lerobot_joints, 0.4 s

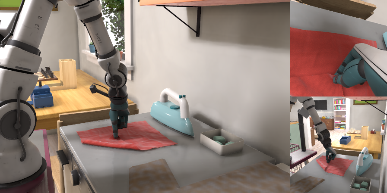R joints -26 18 -3 137 47 16 -84, 610 79 869, -16 -30 -94, 45 83 -34, 0, tips 15 43 124, 16 54 126, 6 44 66, -10 41 57. Camera 358 -849 1288, 35 89 -27, 93 -37 1
{"j1.pos": -25.9, "j2.pos": 18.4, "j3.pos": -3.3, "j4.pos": 137.3, "j5.pos": 47.1, "j6.pos": 15.7, "j7.pos": -83.6, "grip.pos": 0, "thumb_x.pos": 14.6, "thumb_y.pos": 42.9, "thumb_z.pos": 124.3, "index_x.pos": 16.4, "index_y.pos": 53.7, "index_z.pos": 126.2, "middle_x.pos": 6.1, "middle_y.pos": 43.5, "middle_z.pos": 65.7, "ring_x.pos": -10.1, "ring_y.pos": 41.3, "ring_z.pos": 57.4}

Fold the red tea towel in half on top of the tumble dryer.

{"j1.pos": -26.9, "j2.pos": 14.2, "j3.pos": -7.7, "j4.pos": 136.8, "j5.pos": 41.4, "j6.pos": 24.0, "j7.pos": -77.9, "grip.pos": 0, "thumb_x.pos": 21.7, "thumb_y.pos": 85.0, "thumb_z.pos": 97.6, "index_x.pos": 26.8, "index_y.pos": 9.2, "index_z.pos": 96.1, "middle_x.pos": 6.1, "middle_y.pos": 44.6, "middle_z.pos": 63.3, "ring_x.pos": -10.1, "ring_y.pos": 41.8, "ring_z.pos": 56.3}
